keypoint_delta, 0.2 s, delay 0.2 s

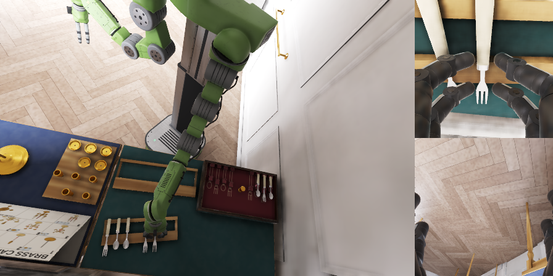R -513 840 992, -28 95 13, 33 23 -91, 126, tips 18 -74 147, 18 74 147, -18 74 147, -18 -74 147. L -12 1066 -11, 2 95 -32, 100 0 6, 19, tips 18 18 147, 18 -17 146, -18 -18 147, -18 18 147. Base. Camera 1100, 20 88 43, 97 -22 0

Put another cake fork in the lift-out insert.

R500500500 L500509499500499500500499500t500501500i500500500m500500500r500500500 B500500500
